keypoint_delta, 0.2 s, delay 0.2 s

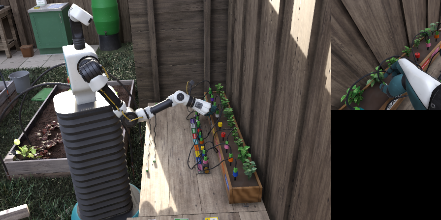R 234 899 1693, 69 53 50, 59 0 -81, 10, tips 15 29 124, 15 65 125, 7 43 71, -10 40 65, -22 39 57. Base. Camera 1066, -3 47 88, 100 6 0

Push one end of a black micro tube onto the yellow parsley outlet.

R441443464493511499495510500t500500500i500500501m500500503r500500501l501500503 B500500500
